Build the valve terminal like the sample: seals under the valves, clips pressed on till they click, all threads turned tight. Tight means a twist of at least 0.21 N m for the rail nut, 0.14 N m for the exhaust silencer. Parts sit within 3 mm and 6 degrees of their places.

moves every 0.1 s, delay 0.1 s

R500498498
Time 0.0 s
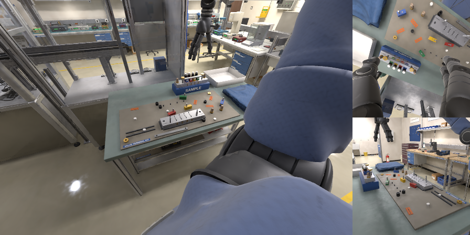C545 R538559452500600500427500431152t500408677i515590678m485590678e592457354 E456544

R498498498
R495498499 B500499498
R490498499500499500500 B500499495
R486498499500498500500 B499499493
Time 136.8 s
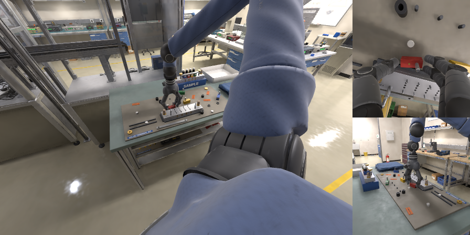C545 R490635416500600500581500559060t500458677i515541678m485541678e570480385 E452544

Rt500505500i500495500m500495500
Rt500505500i500495500m500495500
Rt500501500m500501500
Rt500507498i500496499m500495499
Rt500514497i500490498m500489498
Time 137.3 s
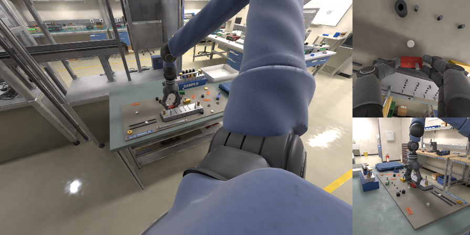C545 R490635416500600500581500559053t500462677i515536678m485538678e570480385 E452544

Rt500520494i500485496m500484496
hold
Rt500520494i500484496m500483496
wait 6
R500492498
R498488498500502500500
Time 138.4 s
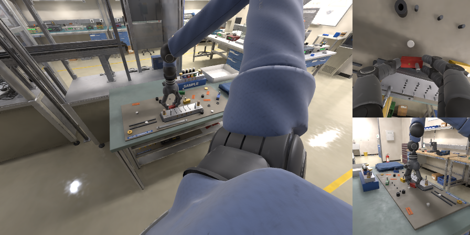C545 R490635416500600500581500559049t500464676i515536678m485536678e570480385 E452544

R493488498500509501500
R488491499500517500500
R484496499500524500500
R480500499500527500500
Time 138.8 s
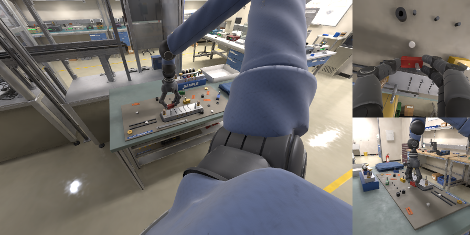C545 R487632416500600500588500548049t500464676i515536678m485536678e570479384 E452544

R480502499500528500500
R481502499500527500500
R482501498501525500500
R484501498501522500500e491511509
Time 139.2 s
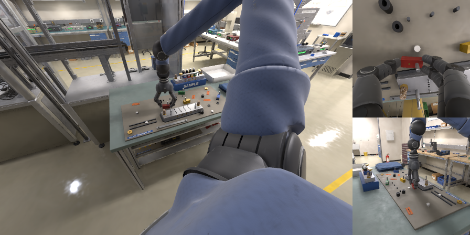C545 R480632416500600499599500515049t500464676i515536678m485536678e564482387 E452544

R489500499500515501500
R494500499500509501500
R497500499
R499502498500501500500
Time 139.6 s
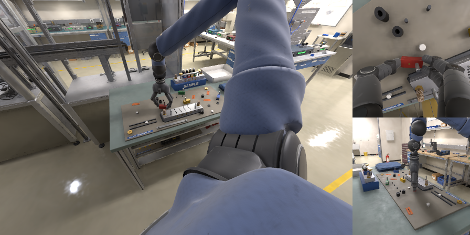C545 R475633416500600500599500487049t500464676i515536678m485536678e561485390 E452544

R500503498
R500502498
R501501499
hold
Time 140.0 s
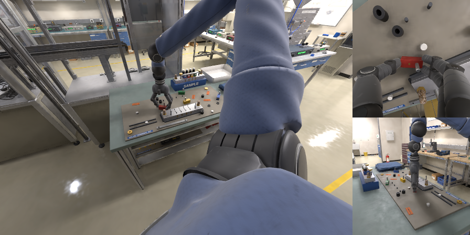C545 R474635416500600500599500485049t500464676i515536678m485536678e560485390 E452544

hold
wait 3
Rt500510498i500492499m500492499
Rt500501500i500499500m500499500
Rt500499500i500501500m500501500
